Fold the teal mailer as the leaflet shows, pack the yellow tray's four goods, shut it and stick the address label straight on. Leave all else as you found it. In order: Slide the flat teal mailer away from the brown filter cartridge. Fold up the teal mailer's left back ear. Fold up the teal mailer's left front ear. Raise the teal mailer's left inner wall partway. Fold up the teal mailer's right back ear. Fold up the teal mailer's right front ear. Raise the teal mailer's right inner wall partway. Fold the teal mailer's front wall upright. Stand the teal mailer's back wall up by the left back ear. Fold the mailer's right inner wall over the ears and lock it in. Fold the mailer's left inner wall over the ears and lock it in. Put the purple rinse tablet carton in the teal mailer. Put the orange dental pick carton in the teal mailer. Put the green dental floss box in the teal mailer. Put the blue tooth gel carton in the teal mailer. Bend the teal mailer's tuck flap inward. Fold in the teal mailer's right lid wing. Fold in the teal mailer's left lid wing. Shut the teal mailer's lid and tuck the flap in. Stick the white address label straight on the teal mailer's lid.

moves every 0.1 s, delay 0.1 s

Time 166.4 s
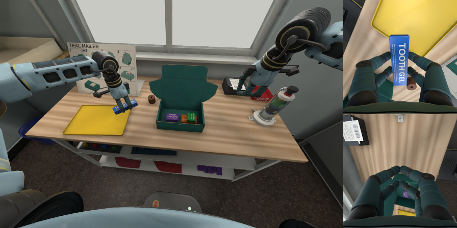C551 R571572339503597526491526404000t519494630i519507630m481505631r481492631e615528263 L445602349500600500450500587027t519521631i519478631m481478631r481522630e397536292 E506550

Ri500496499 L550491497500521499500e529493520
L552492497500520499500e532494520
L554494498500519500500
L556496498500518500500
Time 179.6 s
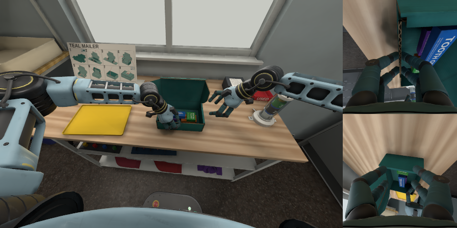C551 R553597340459588524491522403052t518466631i519534631m481534631r481466632e618538263 L504615330543590504509491599000t519505630i519493630m481494630r481507630e411545303 E506550

R515499483
hold
hold
hold
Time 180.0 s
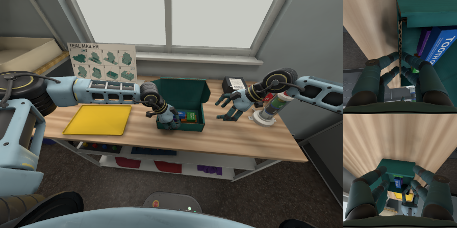C551 R557597336459589522491521403052t518466631i519534631m481534631r481466631e620539259 L504615330543590504509491599000t519505630i519493630m481494630r481507630e411545303 E506550

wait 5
R493499496498499500500 L500501499500500500500t500489494i500518491m500518490r500482490
R487498493497499500500 L501501500500499500500t500499500i500499500m500501500r500501500
R483498491496498500500 L502501500500498500500t500502500i500498500m500498500r500502500
R482498490496499500500 L502500501t500504500i500496500m500496500r500504500
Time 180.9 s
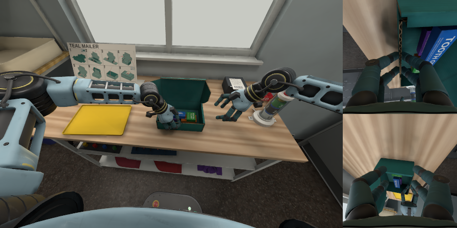C551 R554597335459589520492518402052t518466631i519534631m481534631r481466631e619538261 L504615330543590504508491599000t519507631i519492631m481493631r481508631e411545303 E506550

R481500490496499501500 L500494500t500511500i500490500m500489500r500510500
R479502490496499501500e493493510 L497487500500499500500t500523499i500475499m500475499r500524499
R476504491496499501500 L492476500t500524500i500476500m500474500r500523500
R473505491497499500500 L487469501t500517500i500483500m500482500
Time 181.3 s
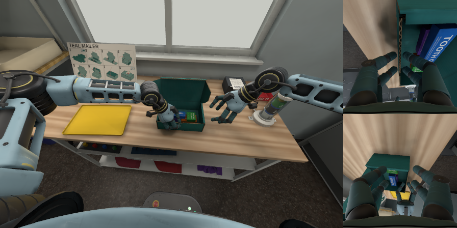C551 R547597331458590515494513401052t518466631i519534631m481534631r481466631e617536264 L504613330543590505507491599028t519522631i519477631m481479631r481522631e410544302 E506550

R472506493497500500500 L477468504
R472506494498500500500 L467473508i500498500
R473505497 L456479513499500500500
R473504498499500500500 L448483516
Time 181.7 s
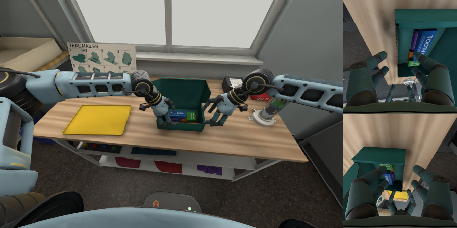C551 R538599329459590512494510401052t518466631i519534631m481534631r481466631e613535270 L496602332543590505506491599051t519534631i519466631m481466631r481534631e402542297 E506550

R474504499 L444486518499500500500
R474504499 L444487520499500500500
R476504499 L448490526
R477503499 L452492533498500500500
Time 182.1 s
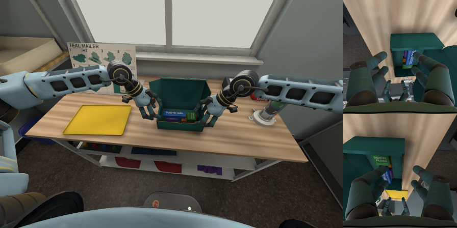C551 R529601329459590511494509401052t518466631i519534631m481534631r481466631e609534275 L477597339543590504506492600051t519534631i519466631m481466631r481534631e392543289 E506550

R478503500 L455494539
R480502500499500501500 L459495539498500501500
R487501500 L472497528
R494500499 L486498514
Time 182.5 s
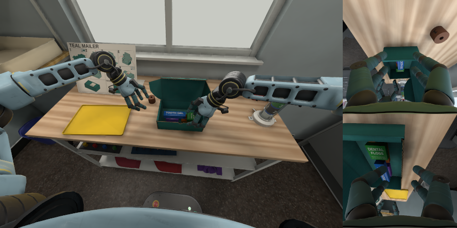C551 R522602329459590510494509401052t518466631i519534631m481534631r481466631e604534279 L462595352543590502507495600051t519534631i519466631m481466631r481534631e393544289 E506550

hold
hold
hold
hold
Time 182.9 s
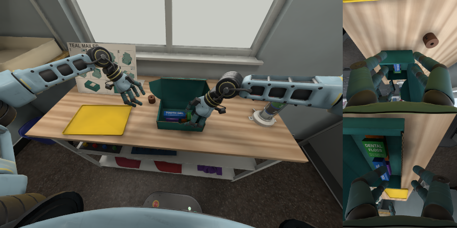C551 R521602329458590510494508401052t518466631i519534631m481534631r481466631e604534280 L459595354543590502507495600051t519534631i519466631m481466631r481534631e393544290 E506550

hold
hold
L501499499
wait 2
R498504500t500505500i500495500m500495500r500505500 L501500501
R496509500 L501500502e504498504
